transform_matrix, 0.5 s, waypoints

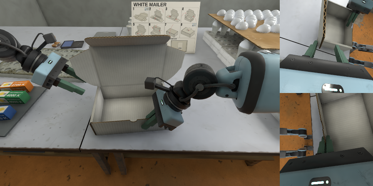R 466 14 797, -10 56 -82, 98 19 1, 3. L 550 237 872, 14 -73 -67, -98 -22 3, 56. Base. Head 6 44. Camera 243 9 1150, 72 8 -69, 10 -99 0
right matrix: -0.163 0.981 -0.100 0.466 0.805 0.191 0.562 0.014 0.571 0.011 -0.821 0.797; gripper: 0.003
left matrix: 0.171 -0.975 0.142 0.550 -0.645 -0.220 -0.732 0.237 0.745 0.033 -0.667 0.872; gripper: 0.056
base: 0.000 0.000 0.000
head: 0.105 0.768

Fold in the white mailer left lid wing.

right matrix: -0.159 0.983 -0.095 0.467 0.806 0.185 0.562 0.015 0.570 0.013 -0.821 0.797; gripper: 0.000
left matrix: 0.292 -0.939 0.183 0.558 -0.494 -0.312 -0.811 0.177 0.819 0.147 -0.555 0.890; gripper: 0.055
